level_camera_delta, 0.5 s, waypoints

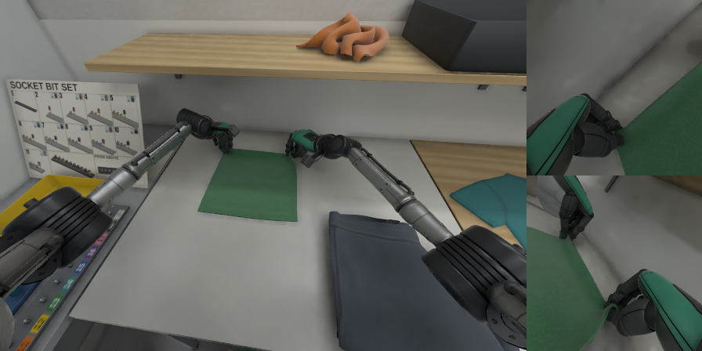R 89 466 563, -24 91 34, -51 -42 75, 0, tips 16 44 123, 23 54 126, 5 53 125, -12 48 122, -28 50 109. L -135 465 598, 3 99 13, -27 13 -95, 0, tips 16 -41 125, 22 -55 127, 2 -49 125, -12 -47 122, -28 -49 109. Base. Head 8 38. Camera 1295, -1 71 70, 100 2 0

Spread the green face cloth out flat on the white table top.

R503502501500500500500t500507497i498494497m499499499r500506500l499505500 L499502504500500500500t500485494i498511496m502502498r499496500l500496500 B500500500
